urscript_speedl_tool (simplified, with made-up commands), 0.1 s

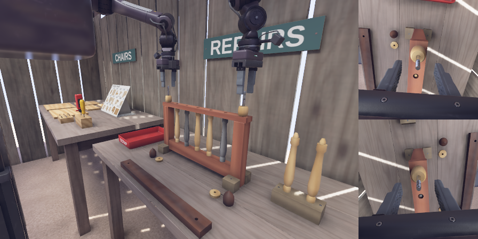R 220 50 597, 0 100 0, -76 0 -65, 53. L -55 48 916, 0 100 0, 76 0 65, 53. Base. Camera 406, 0 25 97, 100 0 0

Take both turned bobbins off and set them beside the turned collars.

right: speedl(in_tool([0.002, -0.001, 0.161, 0.00, 0.00, 0.00]), a=5)
right: rq_move(133)
left: speedl(in_tool([0.003, 0.002, 0.165, 0.00, 0.00, 0.00]), a=5)
left: rq_move(133)
set_base([0.000, 0.000, 0.00])
